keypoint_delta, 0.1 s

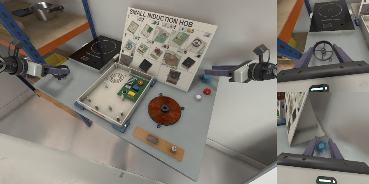R 367 422 468, -42 59 69, 86 1 51, 46. L -410 436 486, 26 70 67, 93 0 -36, 82. Base. Head 15 52. Camera 491, 0 79 61, 100 0 0

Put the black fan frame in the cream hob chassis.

R500500500 L522487506508500480539500499 E501499
